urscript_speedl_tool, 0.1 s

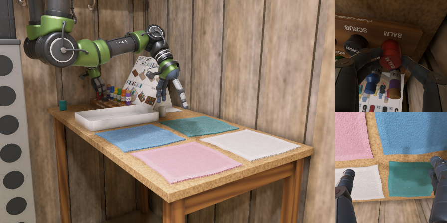R 19 219 1120, 14 98 10, -58 0 82, 126, tips 0 -75 146, 12 74 147, -12 74 147. L -378 290 1747, 24 96 13, -59 4 81, 29, tips 0 24 145, 12 -22 146, -12 -23 146. Base. Camera 1167, 0 22 97, 100 -1 0

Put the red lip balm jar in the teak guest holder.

speedl(in_tool([0.000, 0.000, 0.000, 0.00, 0.00, 0.00]), a=5) # right
rq_move(0) # right
set_thumb([0.000, 0.000, 0.000]) # right
set_index([0.000, 0.000, 0.000]) # right
set_middle([0.000, 0.000, 0.000]) # right
speedl(in_tool([0.005, 0.001, 0.022, 0.00, 0.00, 0.00]), a=5) # left
rq_move(226) # left
set_thumb([0.000, 0.000, 0.000]) # left
set_index([0.000, 0.000, 0.000]) # left
set_middle([0.000, 0.000, 0.000]) # left
set_base([0.000, 0.000, 0.00])
